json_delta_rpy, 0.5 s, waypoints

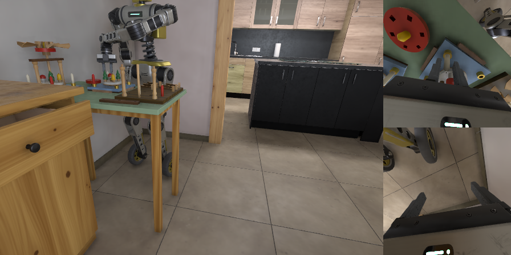R -143 -290 469, -7 5 -100, 6 -100 -5, 110. L 315 -69 855, 15 12 -98, -61 80 0, 28. Base. Camera 1265 1021 1032, -83 -42 -36, -47 88 4

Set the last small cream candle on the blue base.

{"right": {"position": {"x": 0.1, "y": 0.0, "z": 0.2}}, "left": {"position": {"x": 3.5, "y": 9.7, "z": 42.5}, "rotation": {"roll": 0.0, "pitch": 0.1, "yaw": 0.0}}}
